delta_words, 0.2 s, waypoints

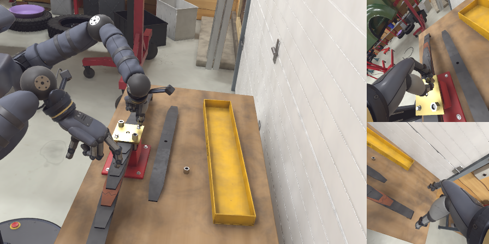R -169 572 716, 0 100 0, 100 0 -10, 96, tips 15 -12 123, 23 106 124, 6 106 125, -10 40 66, -21 39 60. L -94 725 1140, 0 100 0, 15 0 -99, 13, tips 15 -32 124, 24 -59 126, 6 -60 125, -10 -43 56, -22 -42 51. Base. Camera 892, 5 53 85, 100 -8 0

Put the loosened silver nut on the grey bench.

R right 0t500500500i500500500m500500500r500500500l501500500 L right 21 up 2 near 27 cw 20 close 13t501493498i499504499m500505498r500500500l500500500
